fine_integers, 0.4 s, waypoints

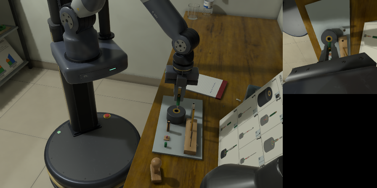R 484 219 121, 0 -1 -100, 57 82 0, 11. Base. Camera 1078 -259 716, -69 38 -61, 47 88 1
48400,21914,12079,9377,29928,-77,1115,0,0,0

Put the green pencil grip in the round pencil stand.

48099,21713,11039,10173,29679,-102,41,-13,-1,-1
